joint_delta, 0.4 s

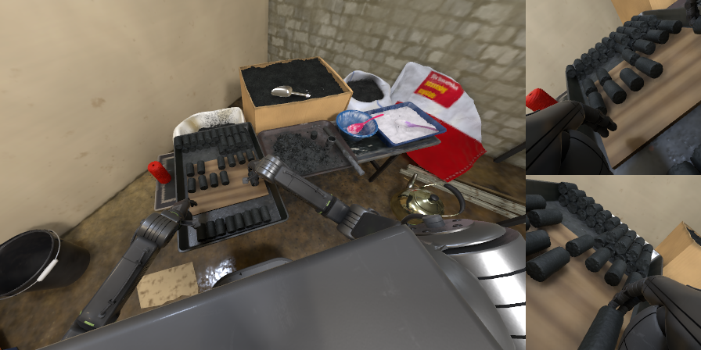R joints 18 23 -39 101 9 -68 44, 508 -99 69, 0 11 -99, 100 3 0, 58, tips 13 4 105, 20 75 106, 6 75 106, -8 33 50, -18 33 45. L joints -1 36 -32 122 9 -67 47, 409 152 72, -1 -14 -99, -100 2 0, 74, tips 13 4 105, 20 -82 106, 6 -83 106, -8 -34 55, -18 -33 48. Torso joints 475. Base. Camera 119 -20 683, 53 -16 -84, -29 -96 0

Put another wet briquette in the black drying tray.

R372559476681351370520485t500510500i499496500m500495500r500501498l500501499 L658452469344552494429501t500501500i500500500m500500500r500500500l500501501 T499 B500500500
